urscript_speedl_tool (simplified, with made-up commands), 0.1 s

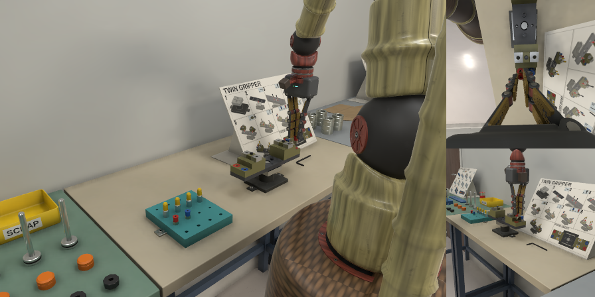R 238 359 1020, 0 100 0, -68 0 73, 11. Camera 504, 0 38 93, 100 -1 0

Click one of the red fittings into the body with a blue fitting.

speedl(in_tool([-0.009, -0.005, 0.004, 0.00, 0.00, 0.00]), a=5)
rq_move(254)
